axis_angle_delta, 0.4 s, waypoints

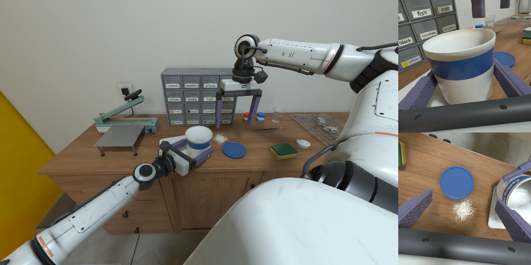R 349 -499 961, 1 -1 -100, 58 81 0, 128. L 426 -381 870, 7 -98 -18, -100 -7 0, 101. Camera 131 -64 1240, 56 -59 -58, -72 -69 0

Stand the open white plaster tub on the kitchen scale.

right position: 7.8 12.8 1.9; rotation: -0.08 -0.23 0.97 2.5
left position: 0.0 0.0 0.1; rotation: -0.99 0.06 -0.11 0.1; gripper: 8.8
